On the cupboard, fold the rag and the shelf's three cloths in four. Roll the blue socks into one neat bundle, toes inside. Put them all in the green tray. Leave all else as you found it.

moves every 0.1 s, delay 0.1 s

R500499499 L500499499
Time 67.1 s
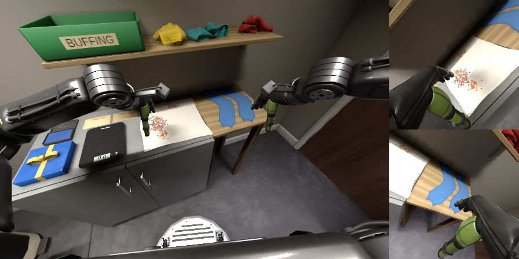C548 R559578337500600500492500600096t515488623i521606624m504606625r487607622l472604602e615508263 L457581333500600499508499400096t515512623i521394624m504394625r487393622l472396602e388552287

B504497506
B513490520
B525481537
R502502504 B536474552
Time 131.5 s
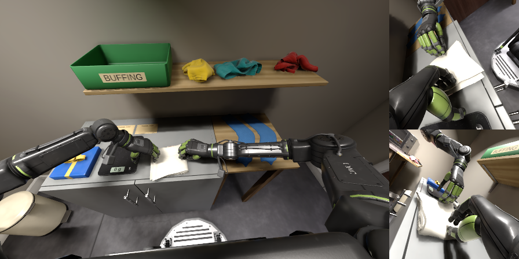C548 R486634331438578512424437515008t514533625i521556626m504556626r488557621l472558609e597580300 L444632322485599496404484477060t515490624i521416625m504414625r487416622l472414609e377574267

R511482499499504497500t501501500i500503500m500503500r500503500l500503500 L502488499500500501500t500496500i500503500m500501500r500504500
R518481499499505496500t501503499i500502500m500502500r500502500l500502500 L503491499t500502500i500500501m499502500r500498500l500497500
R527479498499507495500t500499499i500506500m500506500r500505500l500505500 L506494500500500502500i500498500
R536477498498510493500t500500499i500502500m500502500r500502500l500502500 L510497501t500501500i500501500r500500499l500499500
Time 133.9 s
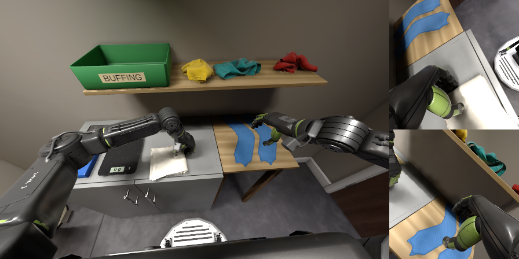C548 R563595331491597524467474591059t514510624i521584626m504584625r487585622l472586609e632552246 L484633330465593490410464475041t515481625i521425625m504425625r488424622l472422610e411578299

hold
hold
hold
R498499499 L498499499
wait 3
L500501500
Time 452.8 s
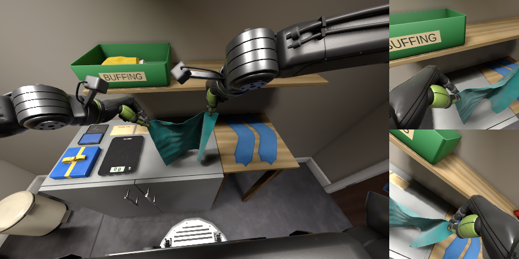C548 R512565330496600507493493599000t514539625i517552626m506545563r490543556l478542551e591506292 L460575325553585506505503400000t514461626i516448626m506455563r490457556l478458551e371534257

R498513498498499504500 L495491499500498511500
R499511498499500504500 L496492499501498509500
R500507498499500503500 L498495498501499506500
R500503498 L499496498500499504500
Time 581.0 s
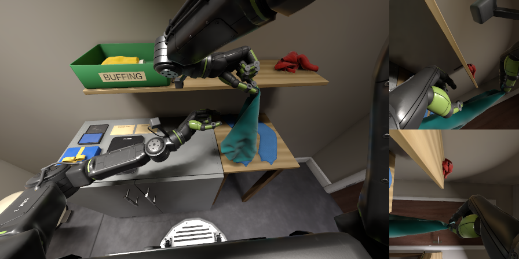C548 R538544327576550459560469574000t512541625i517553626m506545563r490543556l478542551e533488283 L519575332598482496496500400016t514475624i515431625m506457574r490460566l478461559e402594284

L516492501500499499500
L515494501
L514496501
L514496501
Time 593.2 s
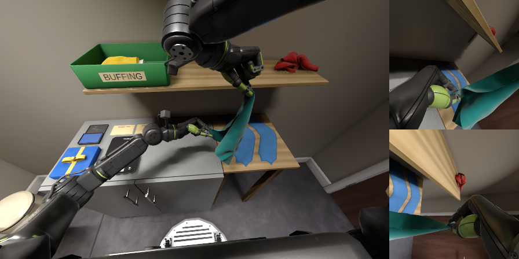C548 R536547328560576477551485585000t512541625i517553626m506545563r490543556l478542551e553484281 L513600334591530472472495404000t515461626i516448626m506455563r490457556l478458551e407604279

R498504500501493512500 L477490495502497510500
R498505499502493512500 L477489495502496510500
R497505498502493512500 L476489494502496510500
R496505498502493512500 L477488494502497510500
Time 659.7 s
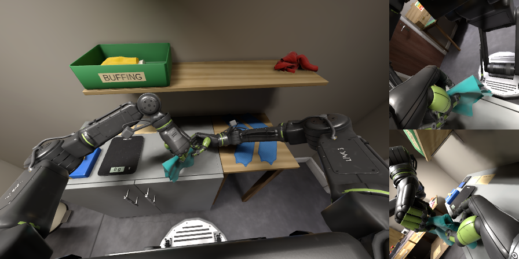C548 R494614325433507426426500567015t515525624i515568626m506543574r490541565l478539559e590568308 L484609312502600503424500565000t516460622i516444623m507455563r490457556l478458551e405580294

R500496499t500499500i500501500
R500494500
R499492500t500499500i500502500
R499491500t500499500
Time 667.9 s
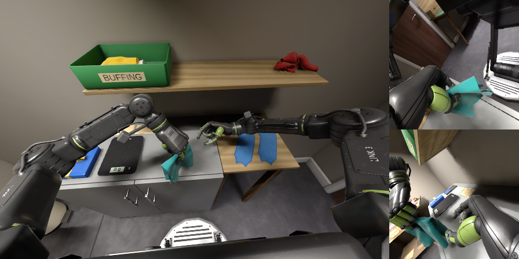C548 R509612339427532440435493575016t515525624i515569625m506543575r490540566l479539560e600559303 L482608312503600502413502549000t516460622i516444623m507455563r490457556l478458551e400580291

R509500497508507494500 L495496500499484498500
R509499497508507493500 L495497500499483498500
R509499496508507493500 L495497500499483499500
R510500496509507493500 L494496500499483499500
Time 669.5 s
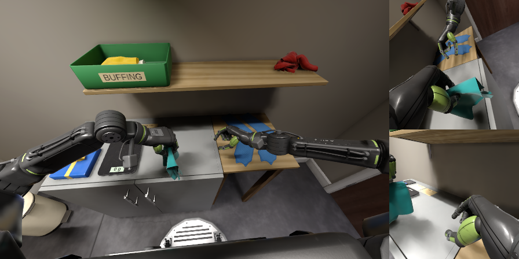C548 R527616337438578503466470589016t515525624i515569625m506543575r490540566l479539560e624557276 L475605314506600502412507453000t516460622i516444623m507455563r490457556l478458551e384579276

R507500497507506494500 L498500500500484500500
R505500497506505495500 L498500500500484500500
R505500497505504496500 L498501500500484500500
R504500498504503497500 L498501500500484500500
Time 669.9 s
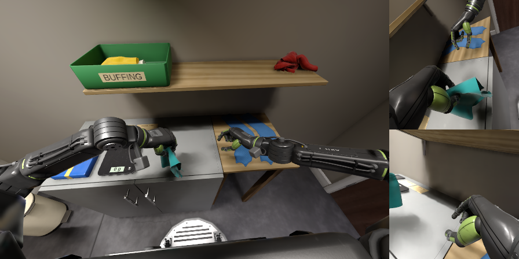C548 R530616336445582515471464589016t515525624i515569625m506543575r490540566l479539560e626560271 L475606315506600503424506435000t516460622i516444623m507455563r490457556l478458551e384580276

R503499498504503498500 L499501500500484501500
R502500498503502498500 L499501500500484501500
L499501500500484500500
L499501500499485500500
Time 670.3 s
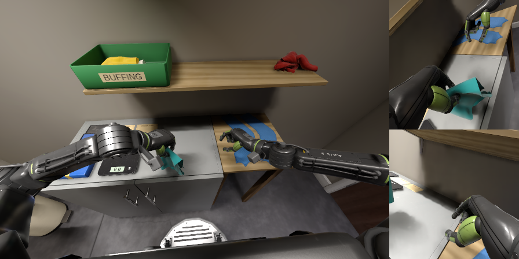C548 R532617336450583523473460588016t515525624i515569625m506543575r490540566l479539560e626561270 L474607316504600504445506417000t516460622i516444623m507455563r490457556l478458551e387583278

R499499499500501500500 L499501500499486501500
L498502500500486501500
L499502500500487501500e510502509
L499500500500492501500
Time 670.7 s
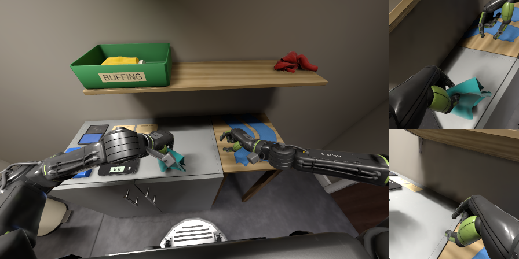C548 R532617336450583524474460588016t515525624i515569625m506543575r490540566l479539560e626561270 L474608316503600504465505406000t516460622i516444623m507455563r490457556l478458551e392586281

hold
hold
hold
L499501500500495500500
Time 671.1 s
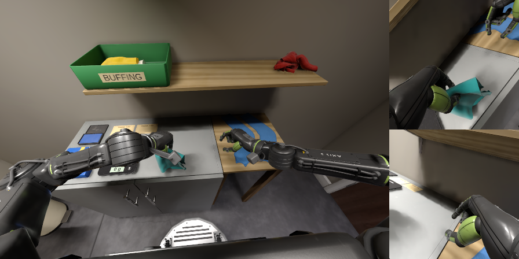C548 R532617336450583524474460588016t515525624i515569625m506543575r490540566l479539560e626561270 L473608316502600504472504404000t516460622i516444623m507455563r490457556l478458551e393585283

L499502500500490500500
L499502501500489500500
L499503501500490500500
L499503501499491501500
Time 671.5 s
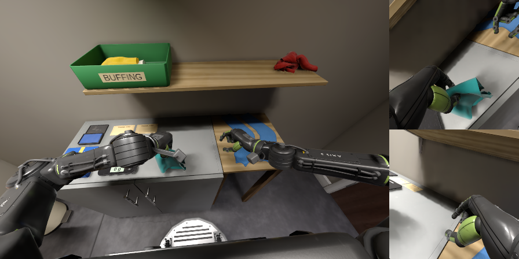C548 R532617336450583524474460588016t515525624i515569625m506543575r490540566l479539560e626561270 L473609317501600504481504402000t516460622i516444623m507455563r490457556l478458551e397587285

L499503501499492501500
L499504502500493500500
L499505503499493500500
L499507503498494500500
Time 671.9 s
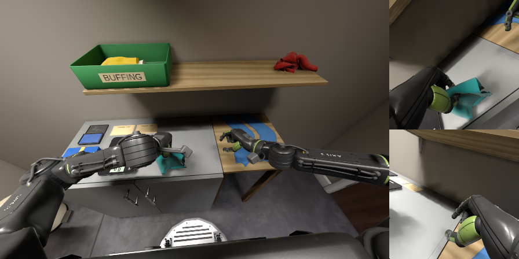C548 R532617336450583524474460588016t515525624i515569625m506543575r490540566l479539560e626561270 L473611318500600503494503400000t516460622i516444623m507455563r490457556l478458551e400589286

L499509504498495500500
L499510505498495500500
L499510506498495500500
L498510506498497500500
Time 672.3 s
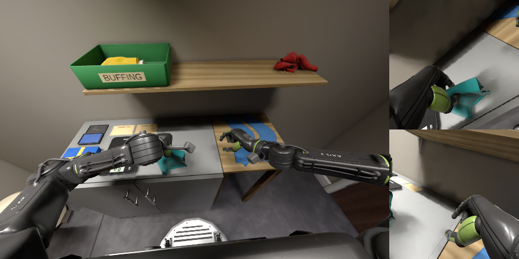C548 R532617336450583524474460588016t515525624i515569625m506543575r490540566l479539560e626561270 L473615320500600499504499400000t516460622i516444623m507455563r490457556l478458551e402591287

L498510507498498499500
L499509507498499499500
L499509508497500500500
L499509509497500500500
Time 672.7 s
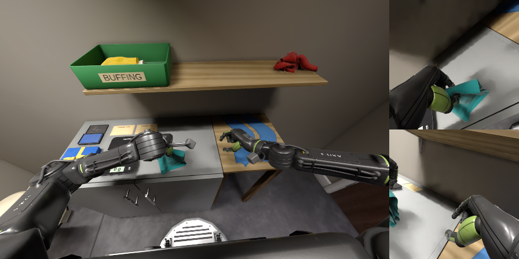C548 R532617336450583524474460588016t515525624i515569625m506543575r490540566l479539560e626561270 L473620323501600496508496400000t516460622i516444623m507455563r490457556l478458551e403593286

L499508510498500499500
L499508511498500499500
L499508511498500500500
L499508512498500500500e502497504
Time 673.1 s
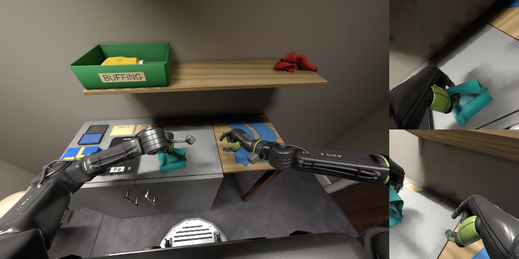C548 R532617336450583524474460588016t515525624i515569625m506543575r490540566l479539560e626561270 L472624328501600491508491401000t516460622i516444623m507455563r490457556l478458551e403593286

L499508512497500500500
L498507512497500500500
L499506512498500499500
L499506512498500499500
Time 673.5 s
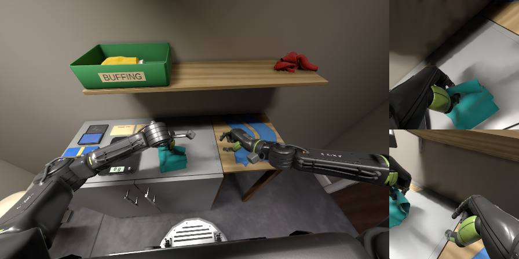C548 R532617336450583524474460588016t515525624i515569625m506543575r490540566l479539560e626561270 L472628333501599487508487401000t516460622i516444623m507455563r490457556l478458551e404593287

L499506512497500500500
L499506513497500500500
L499507514497500499500
L499506514497500499500
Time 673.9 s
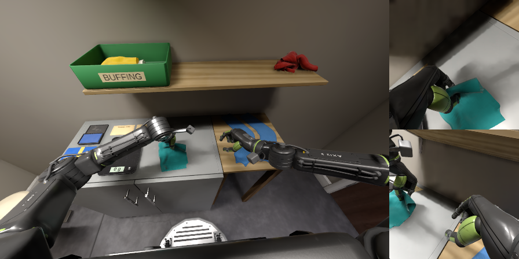C548 R532617336450583524474460588016t515525624i515569625m506543575r490540566l479539560e626561270 L472631339501598482508482402000t516460622i516444623m507455563r490457556l478458551e407592289

L499505513497500500500
L498505512498500500500
L499504510498500500500
L499502507
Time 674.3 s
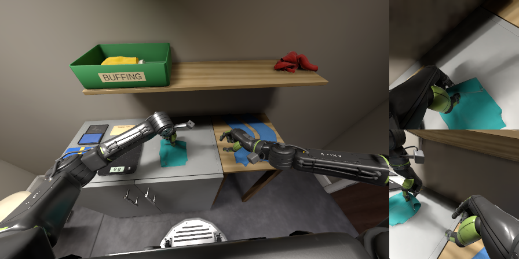C548 R532617336450583524474460588016t515525624i515569625m506543575r490540566l479539560e626561270 L472634345502597478508478403000t516460622i516444623m507455563r490457556l478458551e410592291

L499501504
L499500501500500499500
hold
hold
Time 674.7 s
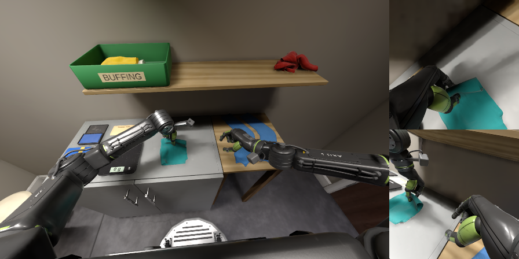C548 R532617336450583524474460588016t515525624i515569625m506543575r490540566l479539560e626561270 L472635348502597476507476403000t516460622i516444623m507455563r490457556l478458551e411592292

hold
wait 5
L499497498
L500495497
L501492495501500501500
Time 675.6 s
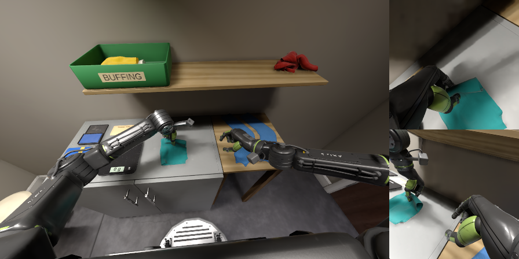C548 R532617336450583524474460588016t515525624i515569625m506543575r490540566l479539560e626561270 L472635347502597476507476403000t516460622i516444623m507455563r490457556l478458551e411592291

L501490493
L502487491501500500500
L502485490501499500500
L502484490502499500500
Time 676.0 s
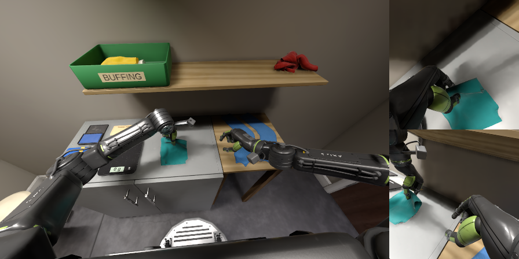C548 R532617336450583524474460588016t515525624i515569625m506543575r490540566l479539560e626561270 L473631345502597477508477403000t516460622i516444623m507455563r490457556l478458551e410591292

L503485489
L503485488
L503485488e499493504
L503486488
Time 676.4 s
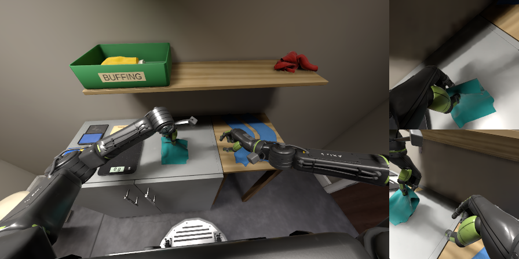C548 R532617336450583524474460588016t515525624i515569625m506543575r490540566l479539560e626561270 L475624340502598479509479403000t516460622i516444623m507455563r490457556l478458551e410590292

L503487486
L505485484
L505484483
L505485482e501491505
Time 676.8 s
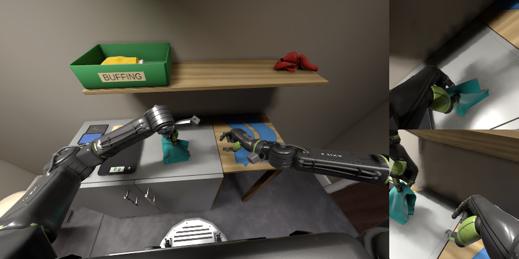C548 R532617336450583524474460588016t515525624i515569625m506543575r490540566l479539560e626561270 L477618334502598479509479403000t516460622i516444623m507455563r490457556l478458551e410588294

L506485481e499485507
L505487480e499483508
L505489480500500500500e499484507
L505492479e500486506
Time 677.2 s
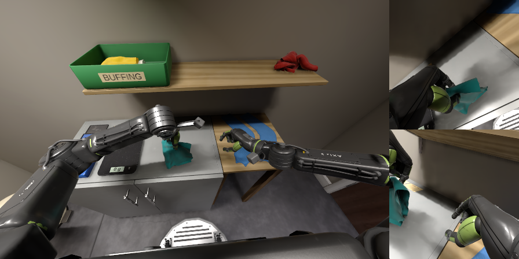C548 R532617336450583524474460588016t515525624i515569625m506543575r490540566l479539560e626561270 L479612326502598479509479403000t516460622i516444623m507455563r490457556l478458551e410583296

L506494479e501485506
L506497477e502486506
L507499475e503487506
L507501473499500500500e504486507
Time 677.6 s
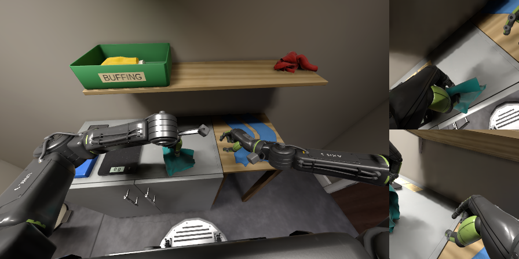C548 R532617336450583524474460588016t515525624i515569625m506543575r490540566l479539560e626561270 L482611316502598479509479403000t516460622i516444623m507455563r490457556l478458551e410577299

L507501472498500500500e505483508
L506501473e506483508
L505501475498500500500e507486507
L504501481e506489506
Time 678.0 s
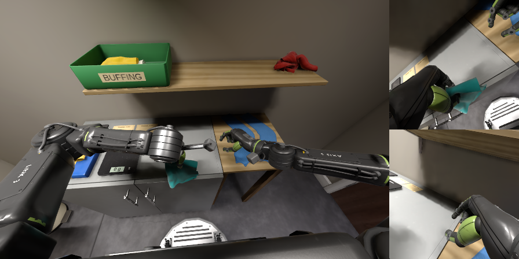C548 R532617336450583524474460588016t515525624i515569625m506543575r490540566l479539560e626561270 L486611305502597478509477403000t516460622i516444623m507455563r490457556l478458551e412570302

L502500488e505492504
L501499493
L500499497
hold
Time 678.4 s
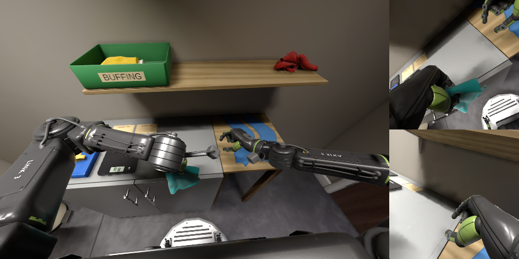C548 R532617336450583524474460588016t515525624i515569625m506543575r490540566l479539560e626561270 L487611300502597476509476403000t516460622i516444623m507455563r490457556l478458551e414566304

hold
hold
hold
hold
